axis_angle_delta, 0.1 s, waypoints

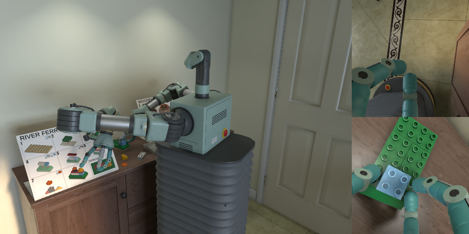R 623 -96 49, 56 -1 -83, 1 -100 2, 32, tips 0 -48 146, 10 5 147, -10 7 147. L 337 351 147, -17 52 -84, 95 31 0, 56, tips 0 84 146, 12 -7 147, -9 -5 147. Base. Camera -526 1017 728, 53 -79 -32, -83 -56 1

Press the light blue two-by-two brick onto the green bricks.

right position: 0.0 0.0 -0.3; rotation: -0.16 0.99 0.02 0.8; gripper: 3.9; thumb: 0.0 0.0 0.0; index: 0.0 0.0 0.0; middle: -1.2 -0.3 0.4
left position: 0.0 -0.1 0.1; rotation: 0.99 0.09 -0.07 0.1; gripper: 5.7; thumb: 0.0 0.0 0.0; index: 0.0 0.1 0.0; middle: 0.0 0.0 0.0
base: 0.0 0.1 0.0
